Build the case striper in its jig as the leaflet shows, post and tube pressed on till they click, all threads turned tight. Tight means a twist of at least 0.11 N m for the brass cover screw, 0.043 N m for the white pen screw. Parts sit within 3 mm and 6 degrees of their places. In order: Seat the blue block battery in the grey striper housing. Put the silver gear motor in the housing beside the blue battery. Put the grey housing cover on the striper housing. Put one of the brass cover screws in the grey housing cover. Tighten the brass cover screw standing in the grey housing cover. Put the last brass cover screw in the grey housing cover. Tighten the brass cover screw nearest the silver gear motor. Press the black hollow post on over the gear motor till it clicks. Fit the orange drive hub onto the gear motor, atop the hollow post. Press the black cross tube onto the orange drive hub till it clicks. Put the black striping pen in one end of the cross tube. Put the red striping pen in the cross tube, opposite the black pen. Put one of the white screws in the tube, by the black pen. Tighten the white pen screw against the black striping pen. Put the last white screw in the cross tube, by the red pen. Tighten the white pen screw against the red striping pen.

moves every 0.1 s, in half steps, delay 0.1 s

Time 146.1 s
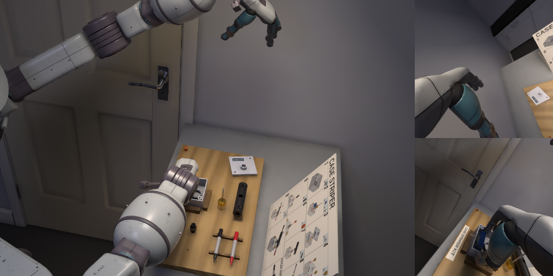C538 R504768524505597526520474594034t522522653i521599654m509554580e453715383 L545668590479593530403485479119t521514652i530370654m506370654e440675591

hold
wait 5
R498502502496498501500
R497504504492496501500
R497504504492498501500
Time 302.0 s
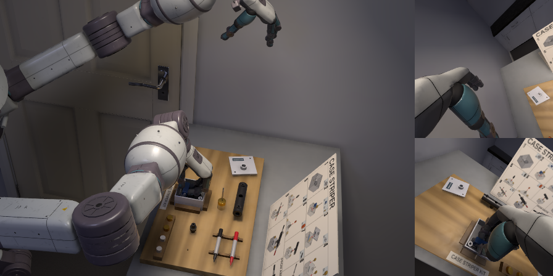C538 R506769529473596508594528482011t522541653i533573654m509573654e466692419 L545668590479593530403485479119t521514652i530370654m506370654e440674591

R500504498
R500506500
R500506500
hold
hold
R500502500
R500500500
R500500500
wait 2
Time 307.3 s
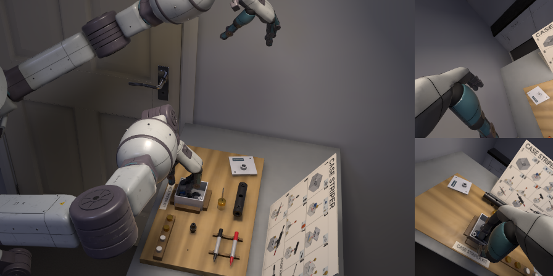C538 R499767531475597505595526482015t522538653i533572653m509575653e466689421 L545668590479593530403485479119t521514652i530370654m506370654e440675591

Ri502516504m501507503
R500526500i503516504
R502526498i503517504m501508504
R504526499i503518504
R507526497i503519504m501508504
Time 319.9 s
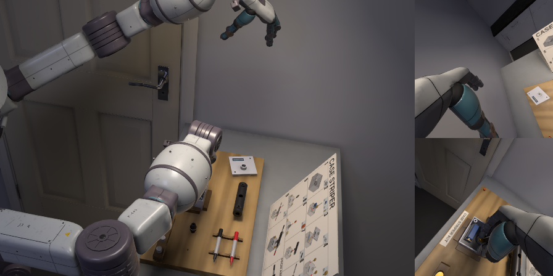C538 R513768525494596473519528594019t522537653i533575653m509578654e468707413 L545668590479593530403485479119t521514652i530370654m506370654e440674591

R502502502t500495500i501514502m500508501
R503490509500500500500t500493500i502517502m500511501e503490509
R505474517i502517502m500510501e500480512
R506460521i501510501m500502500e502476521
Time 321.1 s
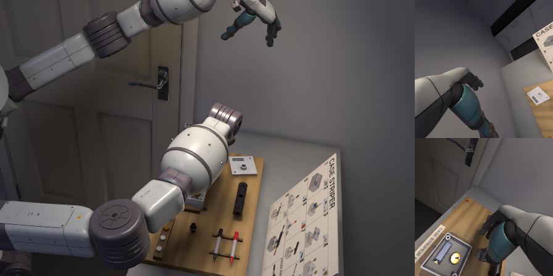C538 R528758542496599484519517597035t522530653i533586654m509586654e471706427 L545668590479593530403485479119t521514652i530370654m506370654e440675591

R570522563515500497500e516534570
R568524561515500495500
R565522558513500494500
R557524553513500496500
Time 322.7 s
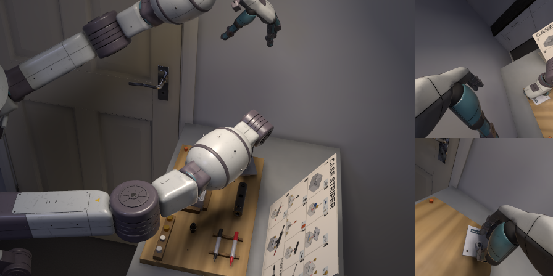C538 R553770564500600500519500598035t522530653i533586654m509586654e476720457 L545668590479593530403485479119t521514652i530370654m506370654e440674591

R500522500
R500518500
R500510500
hold
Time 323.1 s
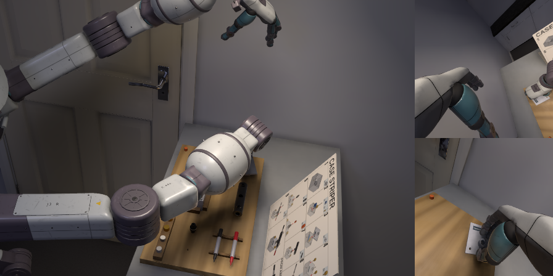C538 R553775564500600500519500598035t522530653i533586654m509586654e476723456 L545668590479593530403485479119t521514652i530370654m506370654e440674591

hold
Rt500502500i500499500m500499500
Rt500505500i500496500m500496500
Rm500496500
Rt500505500i500496500m500496500
Rt500499500i500496500m500496500
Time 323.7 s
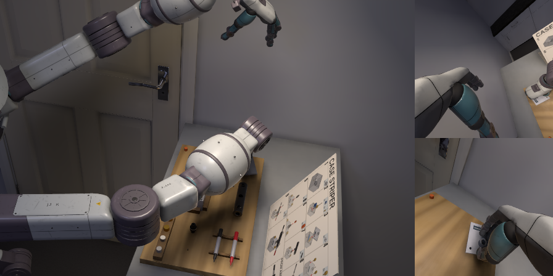C538 R553775564500600500519500598029t522533653i533583654m509583654e476723456 L545668590479593530403485479119t521514652i530370654m506370654e440674591

Ri500496500m500496500
Ri500496500m500496500
Ri500496500m500496500
Ri500496500m500496500
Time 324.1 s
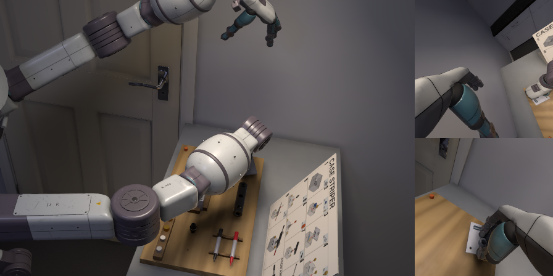C538 R553775564500600500519500598025t521533653i533578654m509578654e476723456 L545668590479593530403485479119t521514652i530370654m506370654e440674591

Ri500496500m500495500
Ri500495500m500495500
Ri500495500m500501500
Ri500495500m500502500
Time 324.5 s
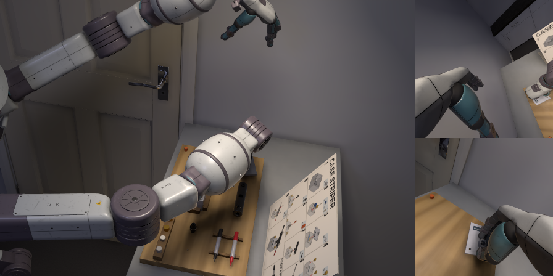C538 R553775564500600500519500598020t521532654i533573655m509573655e476723456 L545668590479593530403485479119t521514652i530370654m506370654e440674591

Rt500503500i500499500m500499500
Rt501510498i499498498m500495498
Rt501513497i499496498m500493498
R500498500
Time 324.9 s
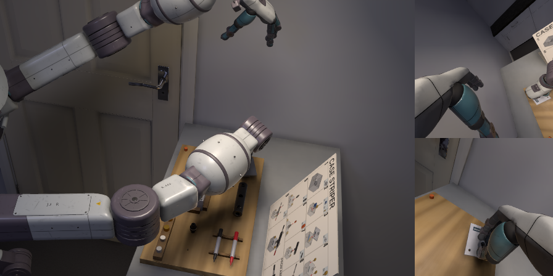C538 R553775564500600500519500598015t522535653i533570654m509572654e476723456 L545668590479593530403485479119t521514652i530370654m506370654e440674591

R495486495500496500500t500511497i499494498m500495498
R488474490500490500500t500513497i499493498m499494498
R479466480500480500500t501514496i499493497m499493497
R470464472500472500500t501516496i498491497m499492497
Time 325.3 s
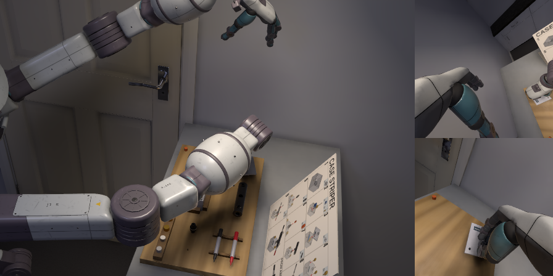C538 R552773563500600500516500599012t522537653i533570654m509571654e476723455 L545668590479593530403485479119t521514652i530370654m506370654e440674591

R460460460500462500500t501517495i498491497m500491496e499490469
R454458453500454500500t501519495i498490497m500490496e498488465
R446456448500450502500t502522493i498489496m499489495e499488469
R443458445500446502500e497492469
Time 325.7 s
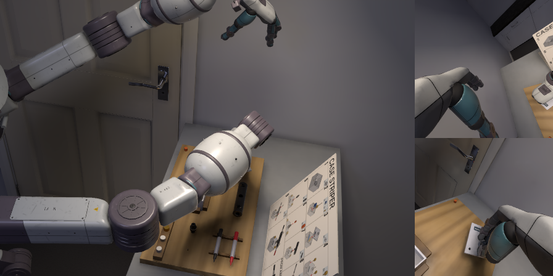C538 R545765556501600501491499600011t522538653i533569654m509570654e476721449 L545668590479593530403485479119t521514652i530370654m506370654e440674591

R441458445500444502500
R441462443498444502500
R439464444497444504500
R441466445497444504500e495488481
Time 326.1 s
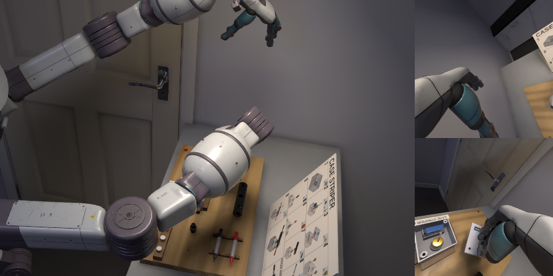C538 R533756545502600501455500589010t522538653i534569654m508569654e475719442 L545668590479593530403485479119t521514652i530370654m506370654e440675591

R443472447497446504500
R448474450498450502500
R455482455498456502500
R460488462498462502500
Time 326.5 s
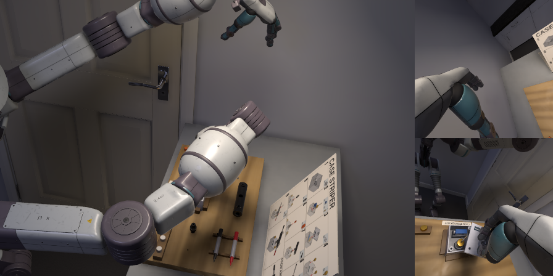C538 R521750534501600501425500566010t522538653i534569654m508569654e475718437 L545668590479593530403485479119t521514652i530370654m506370654e440675591

R469500472497470504500e497498491
R477506480497480504500
R488506488498490502500
hold
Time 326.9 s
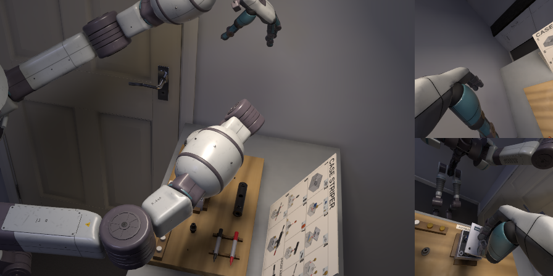C538 R515749528501600501413500549010t522538653i534569654m508569654e474718434 L545668590479593530403485479119t521514652i530370654m506370654e440674591

hold
hold
R497508504499490504500
R495514503499482504500
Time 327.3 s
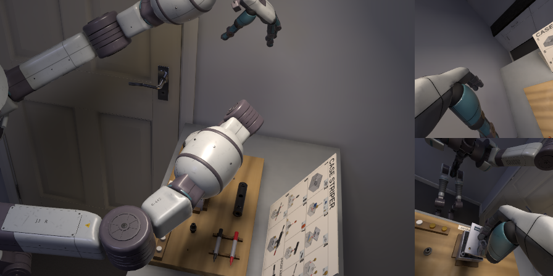C538 R514750527501600501412500547010t522538653i534569654m508569654e474718434 L545668590479593530403485479119t521514652i530370654m506370654e440674591

R495524503499484504500t501521494
R498528502500492502500
R498534502
R500534500
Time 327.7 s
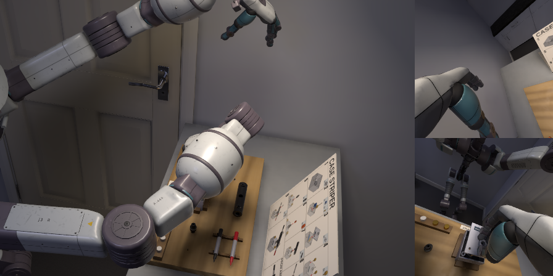C538 R513754528498600500408498539010t522538653i534568654m508569654e475721437 L545668590479593530403485479119t521514652i530370654m506370654e440674591

R500534498e502510498
R500532500
R500524500
R500518500
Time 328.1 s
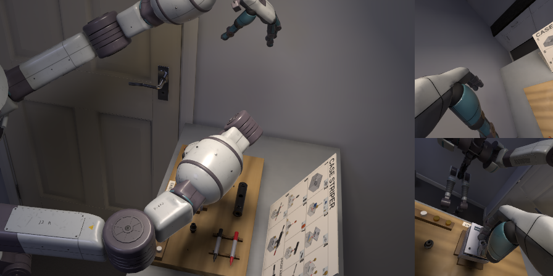C538 R513761528498600500408498539010t522538653i534568654m508569654e475724437 L545668590479593530403485479119t521514652i530370654m506370654e440674591

R500512500
R500512500500498500500
R500512500
R500512500
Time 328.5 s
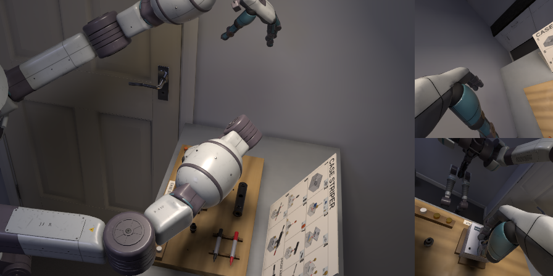C538 R513764528498600500408498538010t522538653i534568654m508569654e475726437 L545668590479593530403485479119t521514652i530370654m506370654e440674591

hold
hold
hold
R500504500t500516495i498492497m500491496
R500502500t500505499i499497499m500497499
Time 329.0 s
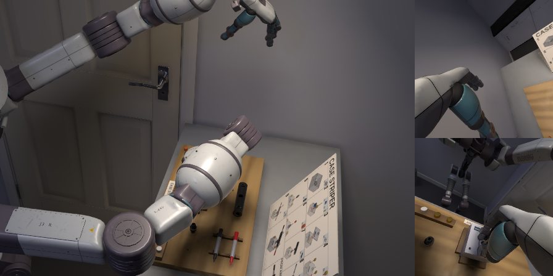C538 R513765528498600500407498538011t522538653i533569654m508569654e475726437 L545668590479593530403485479119t521514652i530370654m506370654e440674591

R500500500t500499500i500501500m500501500
hold
Ri500501500m500501500
R500498500t500500499
R498486500500502500500t500497500i500503500m500503500
R498472498498508500500t500494500i500509500m500510500
R495466493498520500500i500512500m500512500e496480475
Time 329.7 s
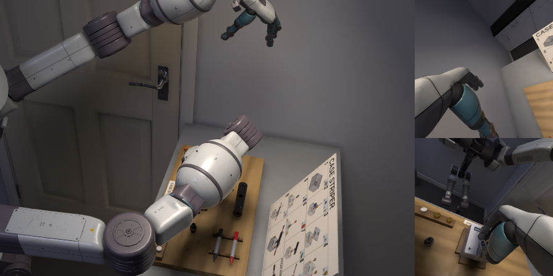C538 R513764528498600500408498538016t522535653i534571655m508572654e475726436 L545668590479593530403485479119t521514652i530370654m506370654e440674591

R492470488500534498500t500498500i500508500m501507500e493480450
R489476482500552498500t500501500e484490420
R486484477500568498500t500503500e477496400
R483488472501580496500e468494384
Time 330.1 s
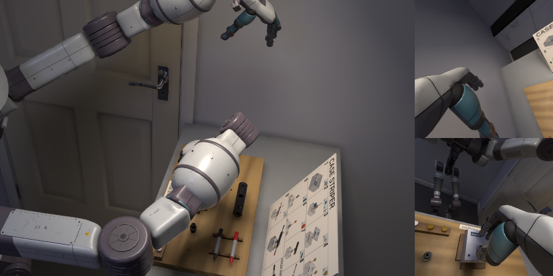C538 R512758526499600499419500558031t522531653i534582655m509582654e473722428 L545668590479593530403485479119t521514652i530370654m506370654e440675591

R479490470503590496500e456490370
R477492469503594496500e447482368
R477498469505594497500e443478378
R479504472505590495500e447474401
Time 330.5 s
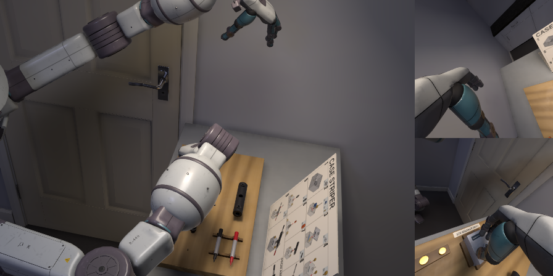C538 R508756520501600498467502594028t522533653i534582655m509582654e465720404 L545668590479593530403485479119t521514652i530370654m506370654e440675591

R480510474505586495500e449476413
R482512476505580495500e455472433
R482516476505578495500e461472446
R482514476505578495500e471488460
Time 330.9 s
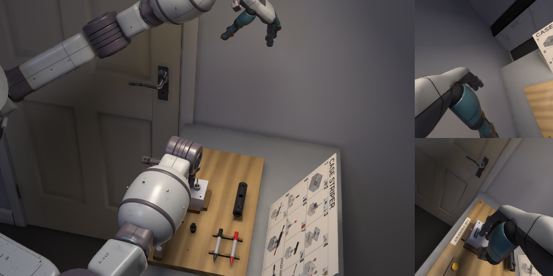C538 R504758515503600498527501596028t522533653i534582655m509582654e456714387 L545668590479593530403485479119t521514652i530370654m506370654e440675591

R480516476505578495500e482500474 Le500498500
R482516474505578495500e490498488
R484516475503580494500
R482516474503584494500
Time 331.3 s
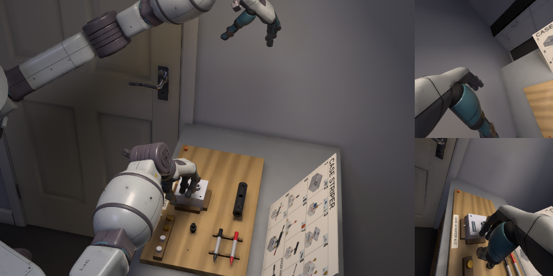C538 R500761510504600499573497568028t522533653i534582655m509582654e451712381 L545668590479593530403485479119t521514652i530370654m506370654e440674591

R480516476503584494500e521494528
R482516476503578494500e525488539
R485514479503572494500
R487512481503566496500
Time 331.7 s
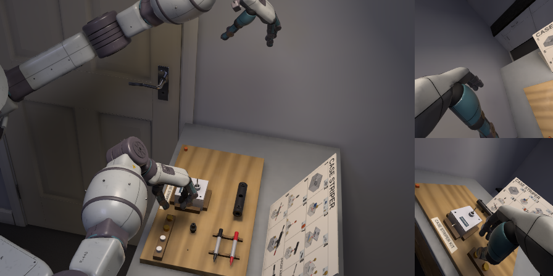C538 R497764505507600499598493517028t522533653i534582655m509582654e454711385 L545668590479593530403485479119t521514652i530370654m506370654e440674591

R489510484500552498500
R494506491498528498500
R496502497498510500500
hold
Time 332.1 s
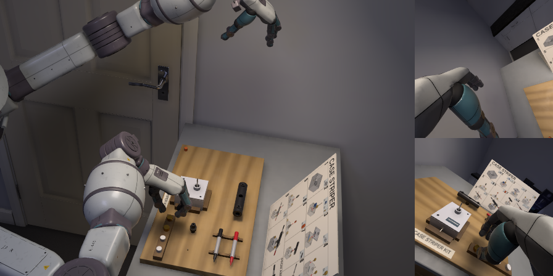C538 R495766502509600499598491482028t522533653i534582655m509582654e459712392 L545668590479593530403485479119t521514652i530370654m506370654e440674591

hold
Rt500502500i500497500m500497500
Rt500501500i500499500m500499500
Rt500508498i499496499m500496499
Rt500501500i500499500m500499500
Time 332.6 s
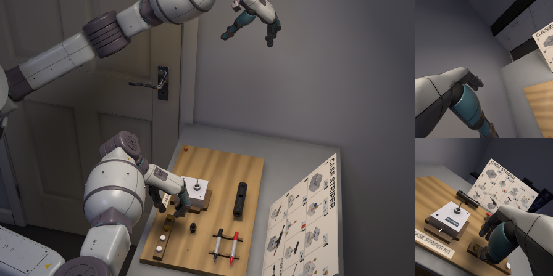C538 R494766502508600498598492481025t522535653i534580655m509581654e459711393 L545668590479593530403485479119t521514652i530370654m506370654e440674591

Rt500503500i500498500m500498500
Rt501509498i500495499m500495498
R500502500t500499500i500500501m500500501
R500506502t499497501i500502501m500502501
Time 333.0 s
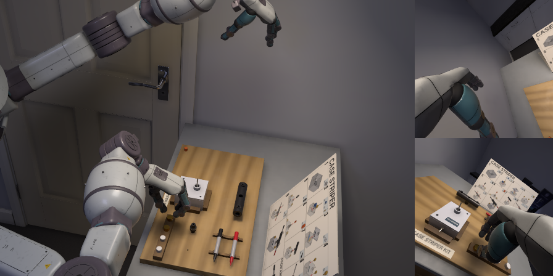C538 R494766502508600498598492481017t522540652i533577654m509577654e459711393 L545668590479593530403485479119t521514652i530370654m506370654e440674591

R497510504500502502500e503498505
R495514503e503498505
R496518501
R498524502
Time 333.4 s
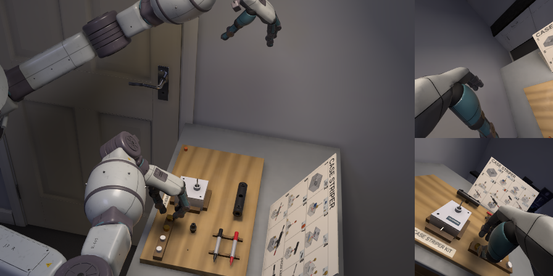C538 R494768502507600498598492480022t521537653i533579655m509579655e460711394 L545668590479593530403485479119t521514652i530370654m506370654e440674591

R500524500
R500524500
R500520500
hold
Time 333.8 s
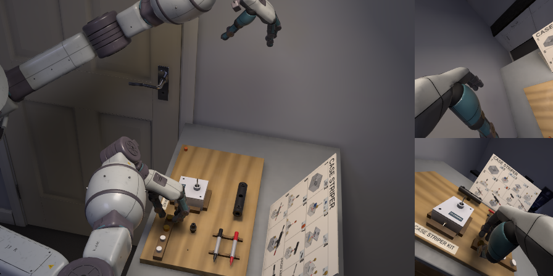C538 R494773502507600498598492480022t521537653i533579655m509579655e460714394 L545668590479593530403485479119t521514652i530370654m506370654e440674591

hold
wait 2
Rt500501500i500498500m500499500
R502502500t500505500i500494500m500495500
Ri500494500m500495500
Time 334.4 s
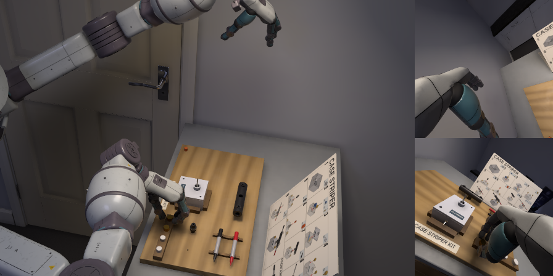C538 R494774502507600498598492480021t521537653i533579655m509579655e460715394 L545668590479593530403485479119t521514652i530370654m506370654e440674591

Rt500505500i500493500m500495500
Rt500501500i500493500m500494500
Rt500499500i500495499
Ri500499499m500494500
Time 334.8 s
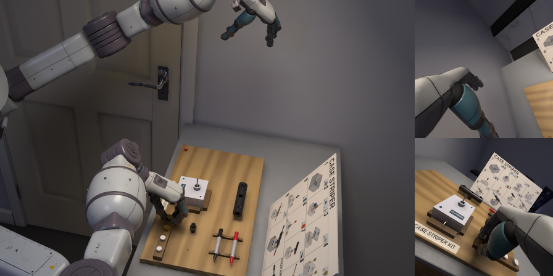C538 R494774502507600498598492480010t521541653i534571656m509573655e460715394 L545668590479593530403485479119t521514652i530370654m506370654e440674591

Rt501506499i499496499m500499499
Rt501510498i499495499m500499499
R500498500t501511497
R500486502t501509497m499498498
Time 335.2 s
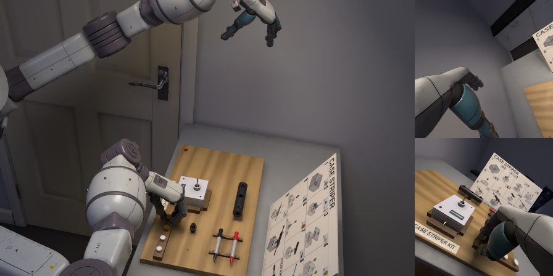C538 R494774502507600498598492480009t521541654i534570655m509571655e460715394 L545668590479593530403485479119t521514652i530370654m506370654e440674591

R502474502500498500500t501508498i499495498m499497498
R503466509500490500500e495478495
R503468515500482502500
R505470527500470502500
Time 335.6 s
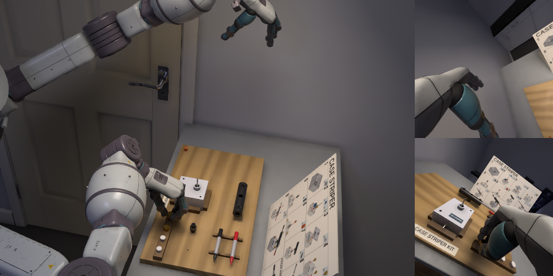C538 R494770503507600498598492483008t521542653i534569655m509571654e460713394 L545668590479593530403485479119t521514652i530370654m506370654e440674591

R508472536500458502500t502508498
R512472545500446502500t502509498i499494498e492490490
R515472552502440502500t502510497m500496498e492492490
R514476555502436502500e494500489
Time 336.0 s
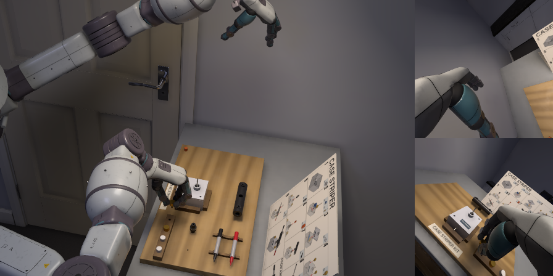C538 R496764510506600499599494510008t521542653i534569655m509571654e459710392 L545668590479593530403485479119t521514652i530370654m506370654e440674591

R516476556502434502500e497508491
R514484557504432501500e502512502
R516488558504434501500e505512505
R514492555504436501500
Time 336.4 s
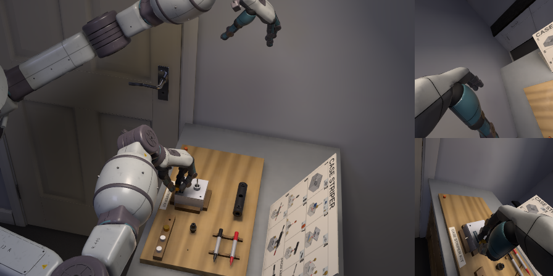C538 R498759522505600501584495554007t521542653i534569655m509571654e459710392 L545668590479593530403485479119t521514652i530370654m506370654e440674591

R515492552504440501500
R512496547504446501500
R511498541504452501500
R508506532504462499500
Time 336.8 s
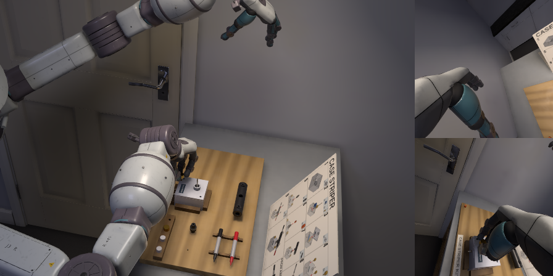C538 R501757533503600504555495584007t521542653i534569655m509571654e461713397 L545668590479593530403485479119t521514652i530370654m506370654e440674591

R506510523502474498500e509512516
R504510513502486500500
R501502504
hold
